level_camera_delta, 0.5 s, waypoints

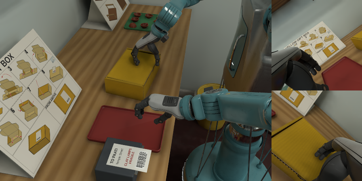R 48 605 917, 14 99 -6, -93 16 33, 71, tips 15 4 124, 21 90 126, 5 90 125. L 42 570 569, -36 90 26, 89 41 -21, 36, tips 15 -21 125, 21 -72 126, 4 -72 126. Base. Camera 700, 0 64 77, 100 0 0

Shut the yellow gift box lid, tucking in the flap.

R502504500500500498497t500501500i500492500m500499500 L553501386493489531501t500500500i500499500 B500500500
